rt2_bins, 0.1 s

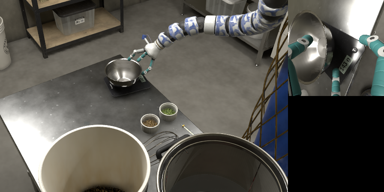R 401 -682 93, 63 -32 -71, -69 20 -70, 102, tips 0 -59 146, 51 30 147, -51 29 147. Camera 1250 560 1233, -43 -60 -67, -82 57 3

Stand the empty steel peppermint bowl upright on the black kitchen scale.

0 124 132 136 128 128 128 70 128 128 128 128 128 128 128 128 128
